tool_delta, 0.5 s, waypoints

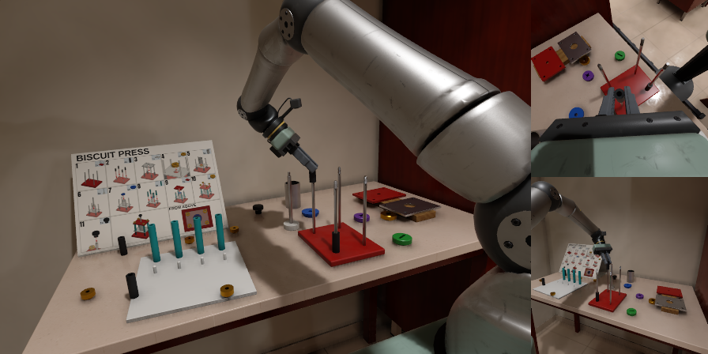R 112 177 792, 67 73 -13, -20 0 -98, 16. Base. Camera 387, -1 24 97, 100 6 0

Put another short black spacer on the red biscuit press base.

R442501563500499500484 B500499500
